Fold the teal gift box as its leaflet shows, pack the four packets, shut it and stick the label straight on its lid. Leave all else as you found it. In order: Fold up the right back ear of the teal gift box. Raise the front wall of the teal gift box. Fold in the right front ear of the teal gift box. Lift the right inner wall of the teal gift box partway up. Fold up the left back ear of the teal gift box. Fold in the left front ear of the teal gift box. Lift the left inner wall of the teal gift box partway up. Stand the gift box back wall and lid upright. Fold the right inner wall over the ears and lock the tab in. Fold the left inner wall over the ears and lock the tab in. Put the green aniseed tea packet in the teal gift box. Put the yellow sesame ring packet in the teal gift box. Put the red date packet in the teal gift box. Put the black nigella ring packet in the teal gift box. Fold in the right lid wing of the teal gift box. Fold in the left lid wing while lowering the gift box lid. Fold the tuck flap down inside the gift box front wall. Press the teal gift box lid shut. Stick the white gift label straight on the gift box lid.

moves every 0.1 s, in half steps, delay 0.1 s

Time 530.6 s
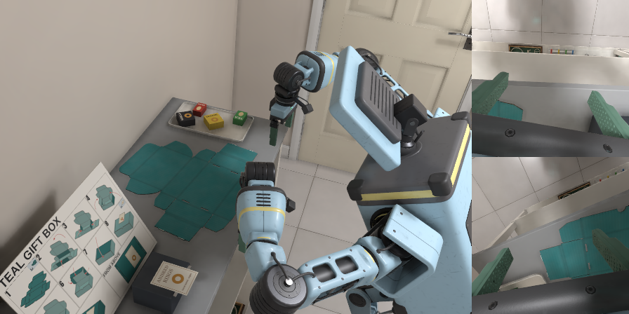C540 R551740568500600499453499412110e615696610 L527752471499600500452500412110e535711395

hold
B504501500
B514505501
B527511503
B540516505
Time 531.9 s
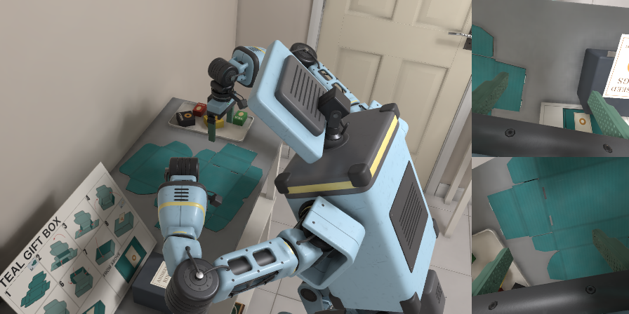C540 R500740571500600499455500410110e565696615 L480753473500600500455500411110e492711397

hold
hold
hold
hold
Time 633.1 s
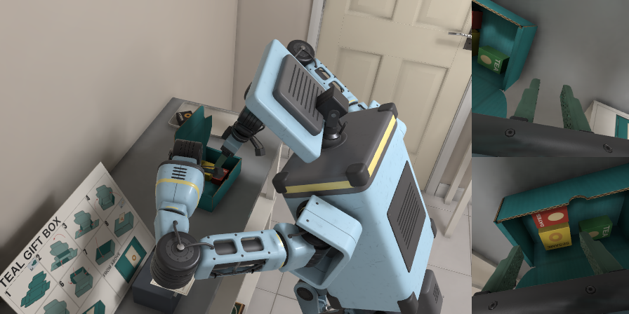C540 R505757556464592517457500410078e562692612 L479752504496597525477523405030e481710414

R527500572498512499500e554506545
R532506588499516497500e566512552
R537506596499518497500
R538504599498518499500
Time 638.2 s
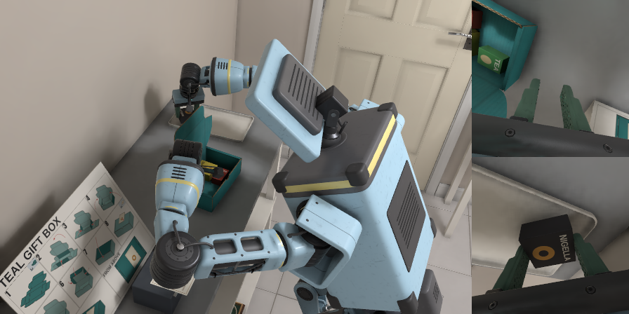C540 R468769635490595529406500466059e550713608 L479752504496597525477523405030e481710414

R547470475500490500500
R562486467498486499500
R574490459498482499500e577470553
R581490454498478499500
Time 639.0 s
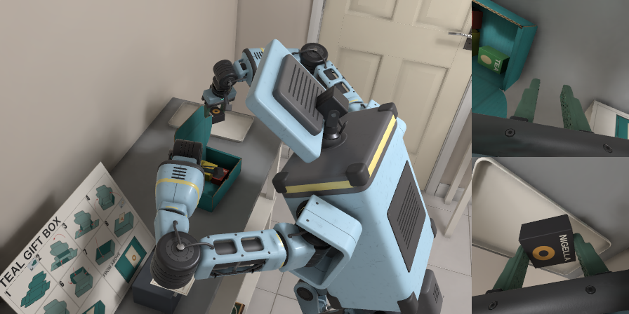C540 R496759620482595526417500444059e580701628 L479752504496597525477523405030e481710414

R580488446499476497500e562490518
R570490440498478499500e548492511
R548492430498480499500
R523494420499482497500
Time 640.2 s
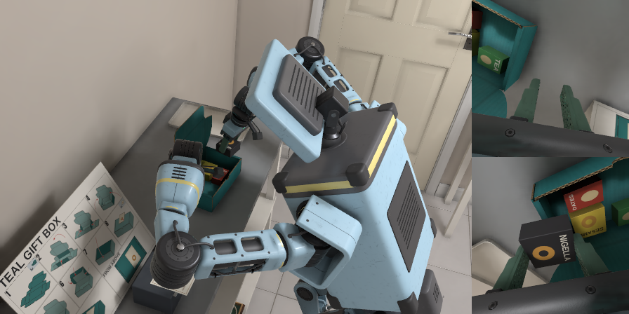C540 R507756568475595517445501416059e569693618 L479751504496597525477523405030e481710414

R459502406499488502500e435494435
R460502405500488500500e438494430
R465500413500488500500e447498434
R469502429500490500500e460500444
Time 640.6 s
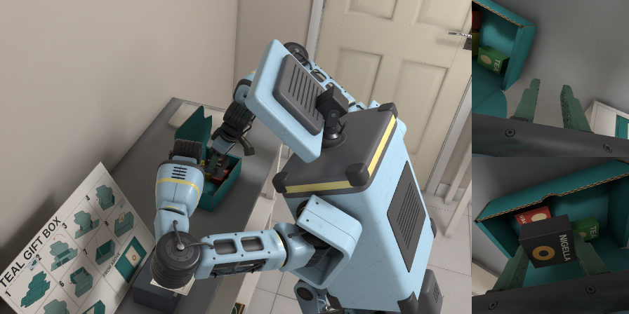C540 R498756547473595515454501411059e554692603 L479751504496597524477523405030e481710414

R481500456499494502500
hold
hold
hold
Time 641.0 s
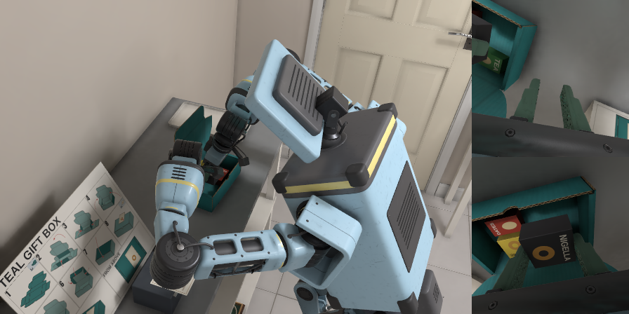C540 R494756536472595513458501409059e548692595 L479752504496597525477523405030e481710414

hold
hold
R484518506500498500491
R470534513
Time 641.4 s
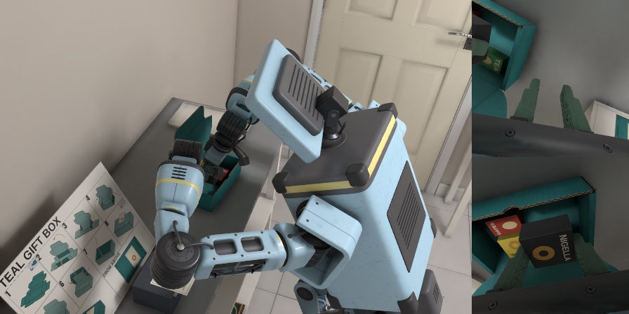C540 R494757536472595513458500409059e549692595 L479751504496597525477523405030e481710414

R478536510
R495530502500498500500
R509528495
R516532494
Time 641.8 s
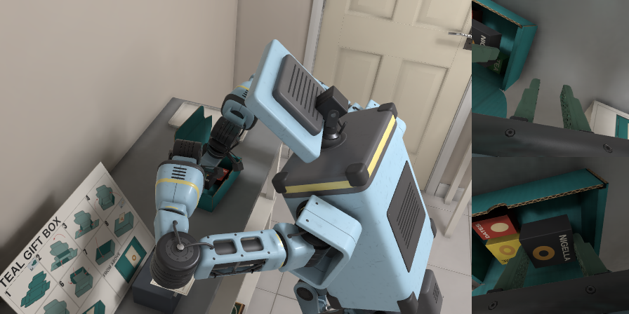C540 R491764538472595513460500408057e546696595 L479752504496597525477523405030e481710414

R511540496
R503546499
R500540500
R500528500500500500513
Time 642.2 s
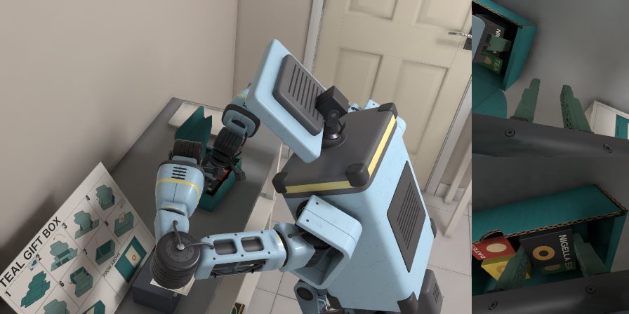C540 R492773537472595513460500409057e545700595 L479752504496597525477523405030e481710414

R500514500
hold
hold
R500494500
R503462497
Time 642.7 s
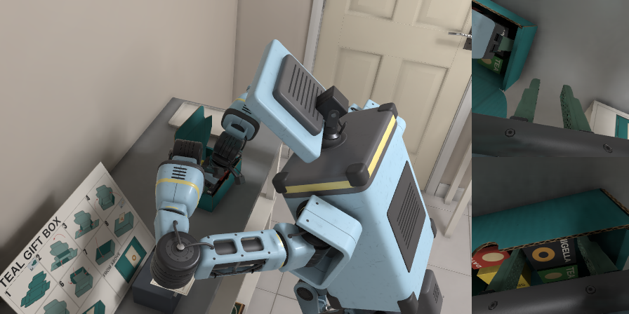C540 R492776537472595513460500409070e544703595 L479752504496597525477523405030e481710414

R507430494
R505420498498502499500e518454499
R503426503496504498491
R505446518492508498500
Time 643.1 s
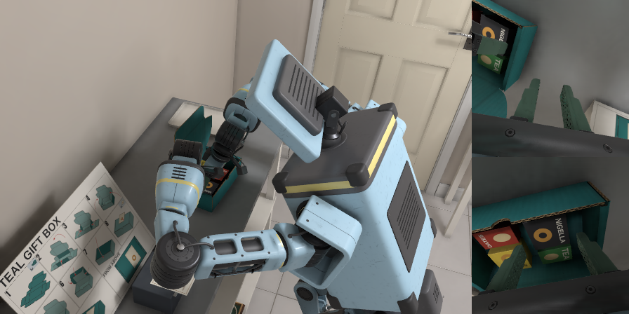C540 R493764536472595512459500409070e547696596 L479752504496597525477523405030e481710414

R508468530487514499500
R513484543481520498491
R518492552475524497500
R518494557472524498500
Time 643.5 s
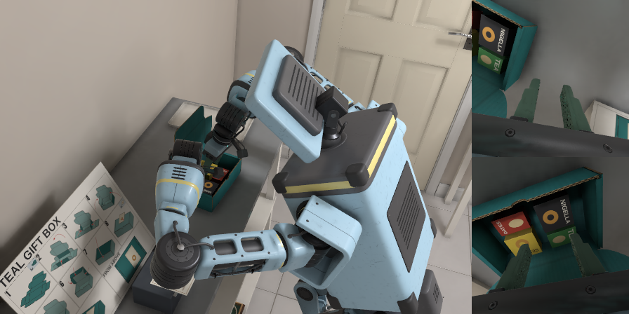C540 R495755543474596506450492414052e553694603 L479752504496597525477523405030e481710414

R516492556474524499500
R517494554475526497500
R516492551473526496500
R515492553473524496497e559520549
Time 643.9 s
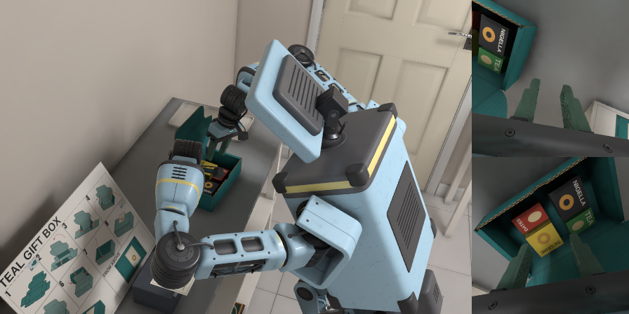C540 R499753555475597491434476428052e564699617 L479752504496597525477523405030e481710414

R516492556475526497500e560516543
R516490556474526499500
R515490553474524499500
R515490553475524497500
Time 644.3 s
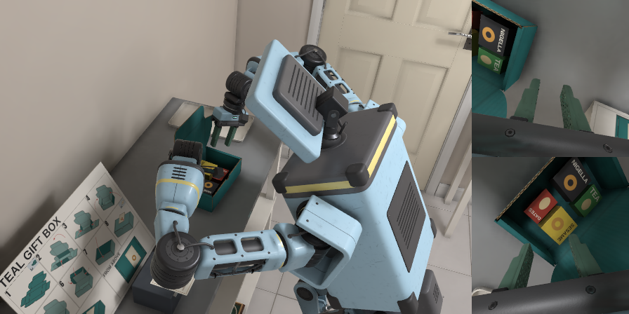C540 R502751567474594476422465449049e577704628 L479752504496597525477523405030e481710414

R515492553473526496500
R516490556473526496500
R514490555473524496500
R509490553473524496500
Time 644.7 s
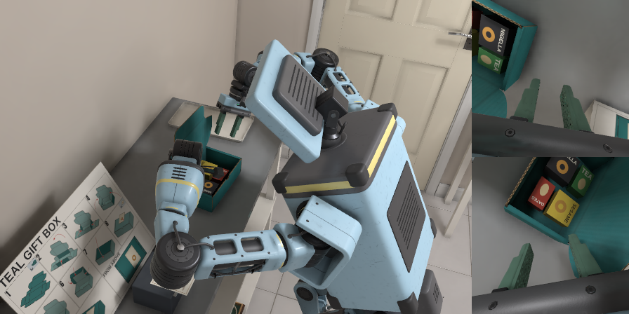C540 R505749580471588463413459473049e590710634 L479752504496597525477523405030e481710414

R501492547471522496500e537514510
R491492538470520493500
R484494530471518491500
R478496525469516490500
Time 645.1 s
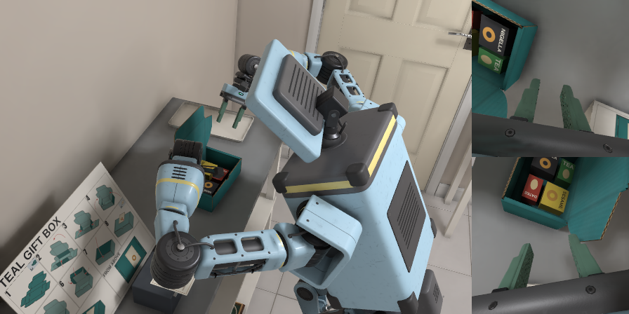C540 R505747590467580450408460497049e598713637 L479751504496597525477523405030e481710414

R473494521469514490500
R468496516468514488500
R466496513468512488500 L502502505
R465496515468512488500 L513508530494508504500
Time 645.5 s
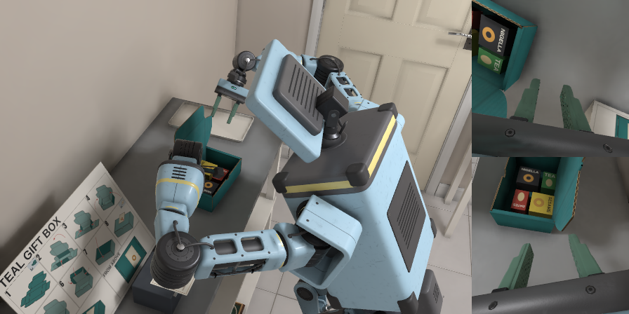C540 R499746595467569436406470516049e594717636 L479752504496597525477523405030e481710414

R465496515468512488500 L524516557490516508500e481482575
R464496516468512488500 L532520574490520508500e482482593
R464494516468512488500 L533522577488518508500e486484602
R463494514467512489500 L525528556488514508500
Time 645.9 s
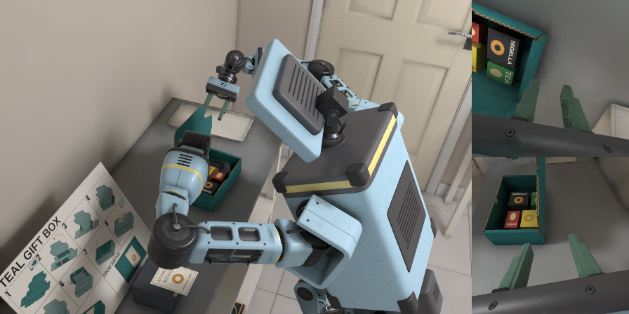C540 R492745598467555423406485530049e587721634 L484754515494598519467516407030e477707427

R463494509471510491500 L514534531488508508500
R466496498477508492500 L506548511488504508500
R473500483484506492500 L501556503486502507491
R474502461 L500538500
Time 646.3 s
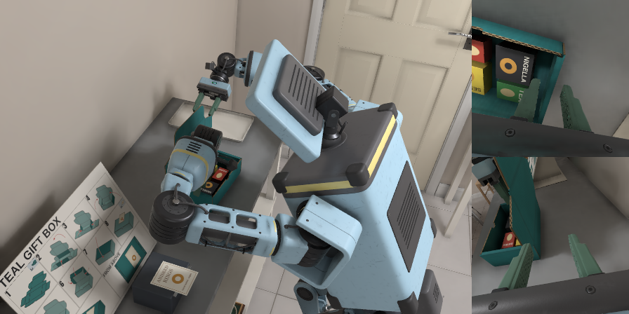C540 R484744600465540416408501539049e579725631 L487763523489599509460504408030e476708442

R476504447498502499500 L502512501497500501491
R485502460e493496497 L501500498500500500491
L501500498500500500493
L500500500500500500495
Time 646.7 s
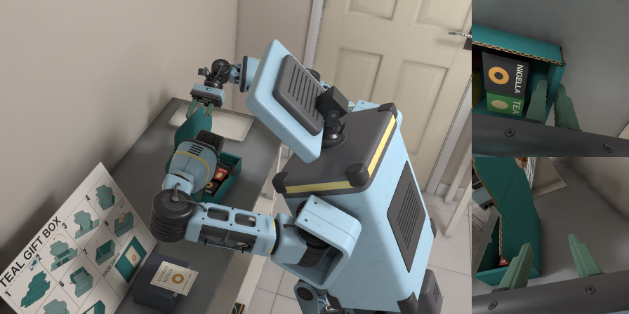C540 R479744591464538415409504540049e576726630 L487768523488599505460500408012e476709445

hold
R500500500
L500500500500500500496
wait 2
R522500490
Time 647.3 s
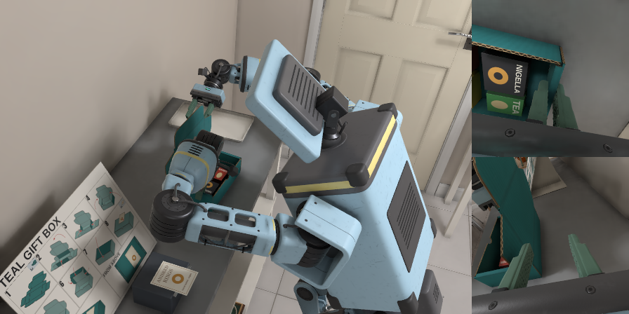C540 R479744591464538415409504541049e576726630 L488768523488599505460500409009e476709445

R545498479
R549498474
R540498466
R527498455
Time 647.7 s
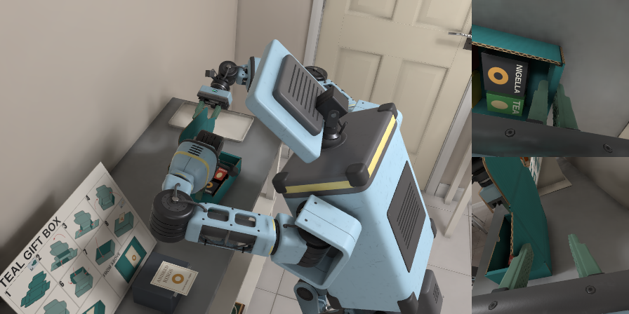C540 R486744587463538415409504541049e584726633 L488768523488599505459500409009e476709445

R513500447
R495500438e486494496
R478500437498500499491e474492490
R468500450
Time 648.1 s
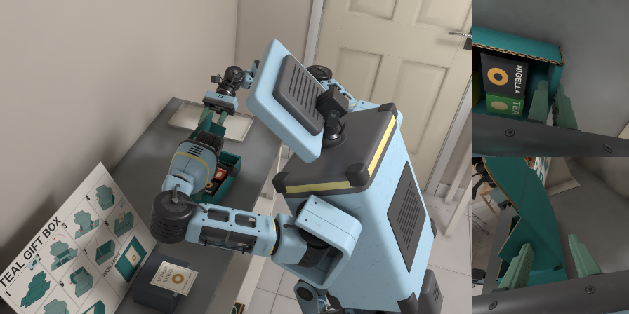C540 R490743577464538415409504541049e586726634 L487768523488599506460500409009e476710444

R468502470499500502491
R480502486
R494500495500500500491
hold
